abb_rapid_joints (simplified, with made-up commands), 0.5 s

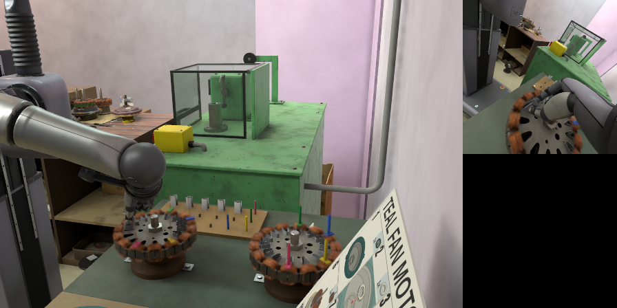R joints 121 60 36 71 156 94 89, 418 -311 99, -37 9 -93, -2 99 10, 0, tips 13 30 105, 13 49 106, 5 37 59, -8 35 52. Torso joints 707. Base. Camera 712 -982 449, -13 94 -31, 99 13 -3
MoveAbsJ [120.8,59.8,36.5,70.6,155.7,94.4,89.4], v10, fine, tool0;
g_MoveTo 0.5;
Set_thumb [12.7,29.9,104.6];
Set_index [13.1,49.2,105.8];
Set_middle [5.5,36.7,59.2];
Set_ring [-8.4,34.7,52.4];
Set_torso [707.2];
Set_base [0.0,0.0,0.0];

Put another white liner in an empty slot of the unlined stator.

MoveAbsJ [123.7,67.2,40.0,78.1,149.6,88.9,88.7], v60, fine, tool0;
g_MoveTo 0.0;
Set_thumb [13.3,33.2,103.7];
Set_index [13.1,46.3,104.8];
Set_middle [5.4,36.7,59.1];
Set_ring [-8.4,34.7,52.3];
Set_base [0.0,0.2,0.0];
